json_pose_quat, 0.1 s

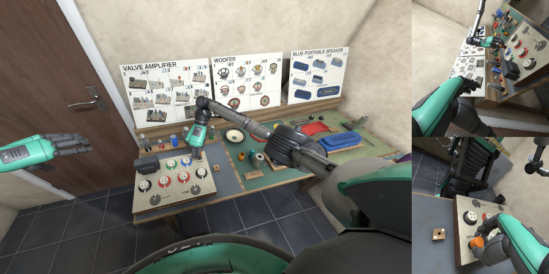R 456 -87 95, 0 0 -100, -81 59 0, 18, tips 15 31 124, 24 63 125, 7 64 125, -9 40 62, -21 39 56. L 432 333 240, 52 -7 -85, -28 93 -25, 96, tips 15 12 123, 21 -106 124, 4 -106 125, -13 -107 122, -28 -104 102. Base. Head -14 46. Camera 89 -19 604, 66 -17 -73, -25 -97 1
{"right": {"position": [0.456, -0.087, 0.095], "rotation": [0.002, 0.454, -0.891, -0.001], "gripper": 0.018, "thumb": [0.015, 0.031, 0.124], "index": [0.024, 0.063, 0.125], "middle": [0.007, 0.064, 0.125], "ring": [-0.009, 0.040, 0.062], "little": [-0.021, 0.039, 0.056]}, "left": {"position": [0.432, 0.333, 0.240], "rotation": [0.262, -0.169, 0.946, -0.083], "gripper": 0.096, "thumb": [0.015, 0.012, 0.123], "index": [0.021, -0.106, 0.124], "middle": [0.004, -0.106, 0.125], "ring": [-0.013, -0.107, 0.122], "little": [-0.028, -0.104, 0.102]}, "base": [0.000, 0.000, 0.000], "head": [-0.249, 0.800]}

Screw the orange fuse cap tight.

{"right": {"position": [0.456, -0.088, 0.095], "rotation": [0.000, 0.260, -0.966, 0.000], "gripper": 0.003, "thumb": [0.015, 0.037, 0.122], "index": [0.023, 0.060, 0.124], "middle": [0.006, 0.060, 0.124], "ring": [-0.009, 0.040, 0.059], "little": [-0.020, 0.039, 0.055]}, "head": [-0.250, 0.798]}
